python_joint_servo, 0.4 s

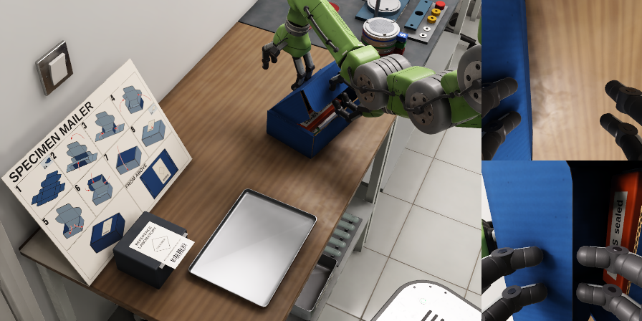R joints -45 -27 25 98 107 58 47, 504 -6 136, 94 3 -33, -33 -1 -94, 27, tips 19 -22 130, 18 20 129, -18 20 129, -18 -21 130. L joints -20 37 17 50 138 115 -17, 656 7 123, 18 0 -98, 98 3 18, 81, tips 18 48 147, 18 -49 146, -18 -49 147, -18 47 147. Torso joints 803. Base. Camera -123 1032 1129, 46 -51 -72, -74 -67 0
right.servo_j([-0.781, -0.467, 0.439, 1.716, 1.866, 1.016, 0.825])
right.gripper.move(0.027)
right.move_thumb(0.019, -0.022, 0.130)
right.move_index(0.018, 0.020, 0.129)
right.move_middle(-0.018, 0.020, 0.129)
right.move_ring(-0.018, -0.021, 0.130)
left.servo_j([-0.347, 0.648, 0.290, 0.870, 2.411, 2.002, -0.297])
left.gripper.move(0.081)
left.move_thumb(0.018, 0.048, 0.147)
left.move_index(0.018, -0.049, 0.146)
left.move_middle(-0.018, -0.049, 0.147)
left.move_ring(-0.018, 0.047, 0.147)
torso.move(0.803)
base.move(0.000, 0.000, 0.000)

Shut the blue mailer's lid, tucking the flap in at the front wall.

right.servo_j([-0.779, -0.494, 0.494, 1.714, 2.031, 1.140, 0.649])
right.gripper.move(0.051)
right.move_thumb(0.019, -0.037, 0.133)
right.move_index(0.018, 0.031, 0.130)
right.move_middle(-0.018, 0.031, 0.131)
right.move_ring(-0.018, -0.037, 0.132)
left.servo_j([-0.358, 0.572, 0.343, 0.932, 2.371, 2.073, -0.327])
left.gripper.move(0.085)
left.move_thumb(0.018, 0.047, 0.146)
left.move_index(0.018, -0.053, 0.146)
left.move_ring(-0.018, 0.048, 0.147)
